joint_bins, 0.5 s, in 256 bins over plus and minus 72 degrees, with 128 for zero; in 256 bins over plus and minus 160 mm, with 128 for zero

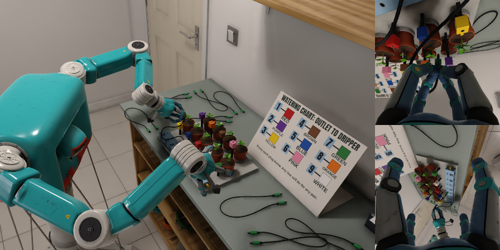R joints 69 38 -27 75 83 -86 -127, 604 -139 248, 25 60 -76, -96 24 -12, 126, tips 0 -73 123, 72 0 123, 0 72 123, -72 0 123. L joints 75 65 -75 131 40 -96 55, 485 284 152, 67 30 -67, -70 54 -46, 1, tips 0 5 120, 5 0 119, 0 -9 121, -9 0 121. Torso joints 419. Base. Camera 604 -938 1003, -6 81 -59, 100 8 0

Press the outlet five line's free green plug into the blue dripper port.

128 128 128 128 128 128 128 255 128 128 128 128 128 128 128 128 128 128 128 128 123 120 126 119 120 131 135 0 128 128 128 128 128 128 128 128 128 128 128 128 128 128 128 128
